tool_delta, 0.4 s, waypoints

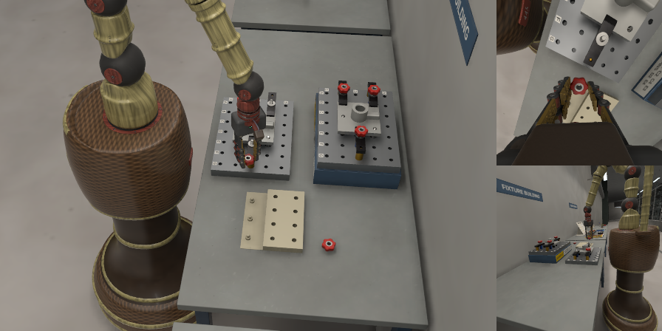R -4 1289 1195, -1 100 -1, 92 1 40, 37. Base. Camera 1427, 0 74 67, 100 0 0

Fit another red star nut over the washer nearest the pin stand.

R575543493499501426490 B500500500
